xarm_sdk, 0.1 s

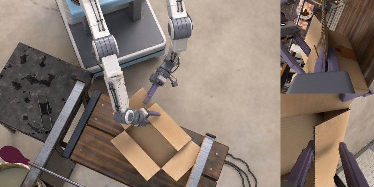R 849 -62 103, 5 61 -79, -30 77 57, 45. L 753 -66 92, 59 -79 -15, -46 -19 -87, 2. Camera 1232 -368 1802, -29 16 -94, 37 93 5
right.set_servo_cartesian([848.6, -62.3, 102.9, 144.4, 12.5, -167.7])
right.set_gripper_position(473)
left.set_servo_cartesian([753.5, -66.2, 91.7, -99.6, -28.4, -138.6])
left.set_gripper_position(23)

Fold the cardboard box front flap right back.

right.set_servo_cartesian([845.9, -56.4, 126.7, 143.7, 12.2, -167.8])
right.set_gripper_position(271)
left.set_servo_cartesian([753.3, -67.5, 90.7, -100.0, -28.4, -139.0])
left.set_gripper_position(0)
